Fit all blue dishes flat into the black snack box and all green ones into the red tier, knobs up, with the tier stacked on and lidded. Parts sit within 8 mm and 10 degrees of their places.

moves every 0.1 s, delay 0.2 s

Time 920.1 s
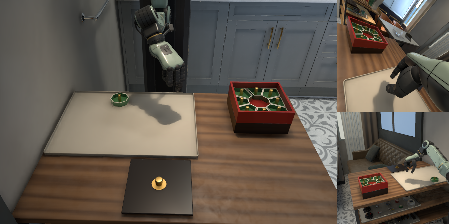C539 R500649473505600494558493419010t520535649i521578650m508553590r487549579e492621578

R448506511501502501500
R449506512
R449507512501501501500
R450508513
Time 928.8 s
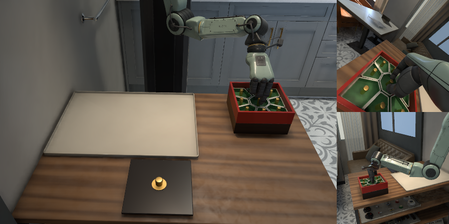C539 R585656462501600491500491400009t519536649i521575651m508553580r486549572e514616550

R499485500m500502504r500500503
R498478499m500500503
R494476495m500500503
R486480487r500500501
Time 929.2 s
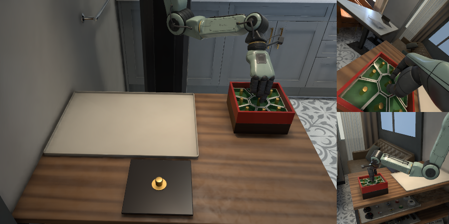C539 R585652462501600491500491400008t519537649i521576651m508553586r486548579e514616549

R481486482
R482489484
R486491487
R490494491500500501500
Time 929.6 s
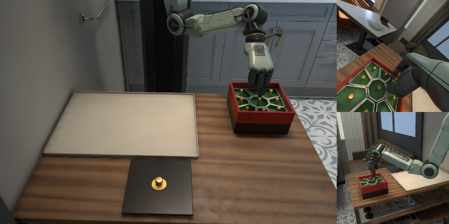C539 R579643456501600491500491400008t519537649i521576651m508553589r487548580e514616546

R494496495
hold
hold
hold
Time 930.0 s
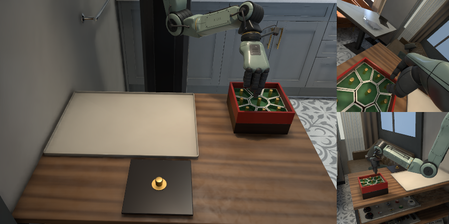C539 R575641453500600491500491400008t519537649i521576651m508553589r486548580e513615545

Ri500501500m500500501
Rt500491502i500511502m499501507
Rt500475503i501525502m498512535
Rt500462501i504534501m497543555
Rt500462497i508533498m501568548
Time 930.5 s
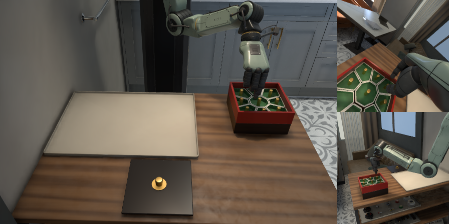C539 R575641453500600491500491400025t519527651i521588653m507554602r486548580e513615545

Rt500474495i507524496m502550523
Rt500487497i505513497m502528503
Rm501513499
hold
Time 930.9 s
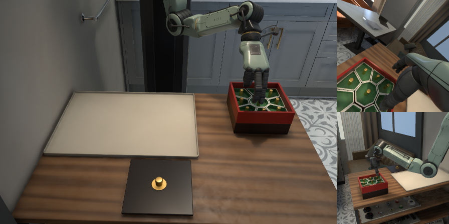C539 R575641453500600491500491400112t519488648i529622650m508617650r486548580e513615545

hold
R495501495t500502501i501497500m500495500
R488503489t500506501i501494500m500491500
R480505483501500500500t500509501i500492500m500488500
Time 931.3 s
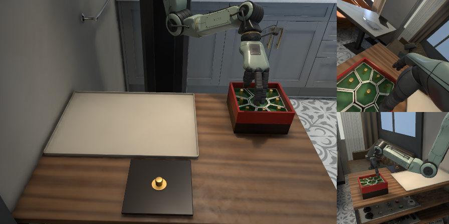C539 R575641452500600491500491400115t519487647i530624650m508626650r486548580e513615545

R473507477t500511501i500492499m500489500
R468508470t500509500i500491499m500489500
R463509467t500506499i500490500m500489500
R462509466500500500500t500504499i500490500m500489500
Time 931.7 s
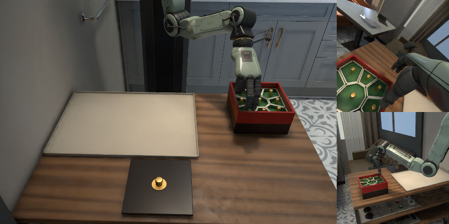C539 R563644442500600492500492400090t519500650i531611650m508609650r486548580e510615542

R461510466t500507500i500490500m500490500
R461510465t500509500i500490500m500490500
R461510465500500500500t500510500i500490500m500489500
R461509465t500510500i500489500m500489500
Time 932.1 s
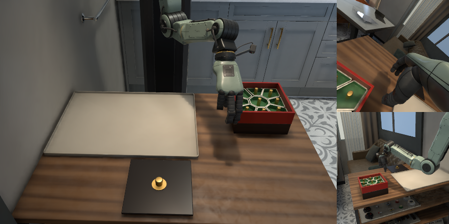C539 R546648426500600493500493400070t519508649i531598650m508596650r486548580e505614536

R461509465t500510500i500489500m500494500
R462509465t500510500i500495500m500495500
R462510466t500510500i500495500m500497500
R462510466500499500500t500500499i500499500m500499500
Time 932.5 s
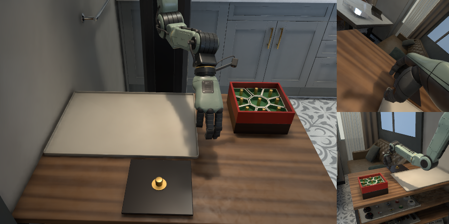C539 R529653411500600494500494400046t519520649i531585650m508586650r486548580e501611526

R462509465t500503499i500495499m500497499r500500498
R461509465t500501500i500499500m500499500r501500500
R462509466t500505500r500500501
R464508467t500505500r500500501
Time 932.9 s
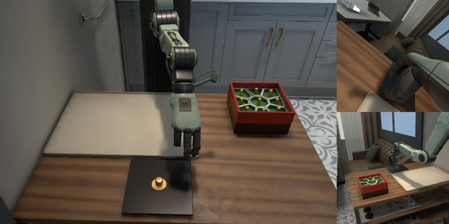C539 R511657395500600495501495400038t519525648i531581650m508582649r487548579e496605514

R467508470t500503500i500499500m500499500
R473507475500500500500t501505499i500497499m500497499r500500497
R479505480t500499500i500501500m500501500r500500499
R487505488t500500501m500501500r500500501
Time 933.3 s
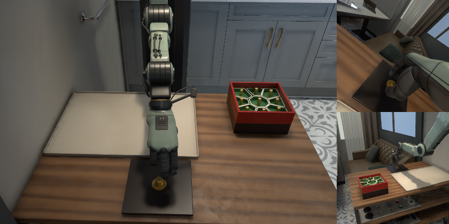C539 R497661382501600496502496400033t520529648i531581650m508582649r487548579e490595501

R494506495499500501500t500499501
R499504498r500500501
hold
hold
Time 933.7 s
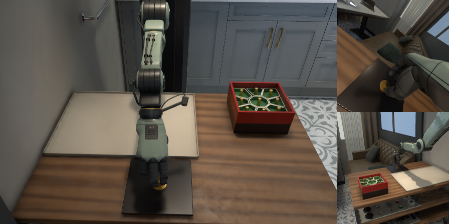C539 R493663379500600495502495400034t520529649i531583650m508582649r487548580e489591496

hold
R500507501
R500513502500501500500
R500515501
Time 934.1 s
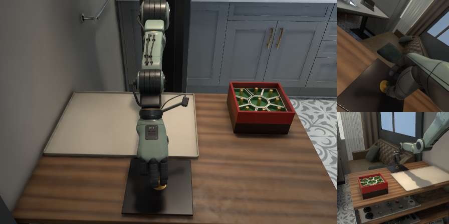C539 R493664379500600495502495400034t520529649i531583650m508582649r487548580e489591496

R501513500t500503500i500498500m500499501
R500509500t500506500i500495500m500496501
R500504500t500506500m500495500
R500502500t500505500i500495500m500494500
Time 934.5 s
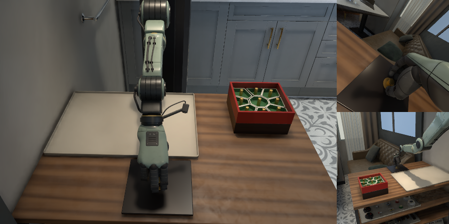C539 R493670379500600495501495400030t520532649i531581650m508581650r487548580e489589495

Rt500505500i500495500m500494500
Rt499500500i500495500m500495500
Ri500495500m500494500
Ri500495500m500494500
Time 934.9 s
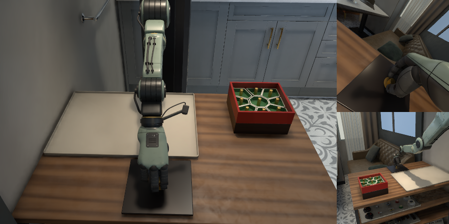C539 R493670379500600495501495400018t520536649i531574650m508574650r487548580e489589494

Ri500495500m500499500
R500500501i500494500
Rt500503500i500499500m500497499
Rt501512497i499495498m500492497r500500498
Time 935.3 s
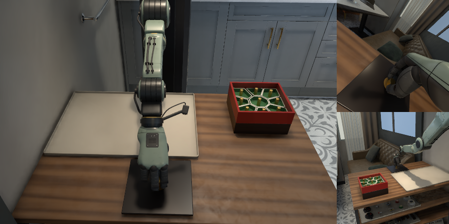C539 R493670379500600495501495400017t519535649i531569651m508572651r487548580e489589494

Rt502520494i498493496m499489495r500500496
Rt502520494i498492497
R500498500t502520494i498491497m499489496r500500496
R500491500m500489495r500500497
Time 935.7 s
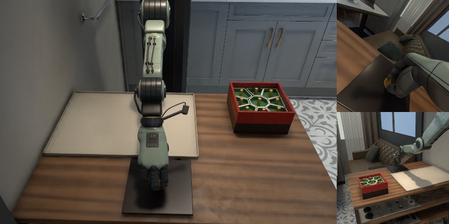C539 R493671379500600495501495400013t519537649i531569650m508570650r487548577e489589494

R500481499t502521493i498490496m500488495r500500497
R500468499t502524492i498489496m499487494r500501497
R501459501t502526491i498488496m499486494r500501497
R509462509r500501497
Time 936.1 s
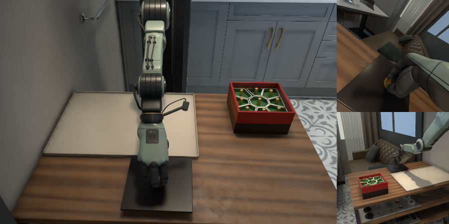C539 R493663379500600495501495400012t519537649i531568650m508570650r487549573e489592497

R518467516i498488495r500501497
R527475524501499500500m499486493
R535482530r500501498
R540489535
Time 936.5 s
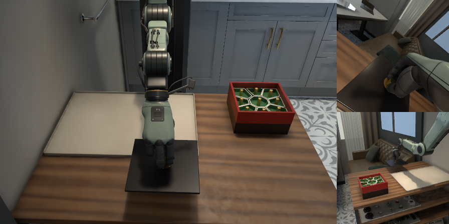C539 R500648386500600494501494400012t519537649i531567650m508569651r487550569e492599505

R542493537501499500500
R542494537
R541495537501499499500
R541495537
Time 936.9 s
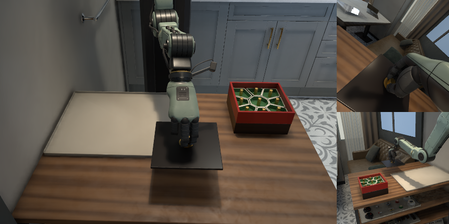C539 R516645399500600494502494400011t519537649i532567649m508569650r487551568e497605515

R542495537501499500500
R542494537
R542494537500499500500
R542494537
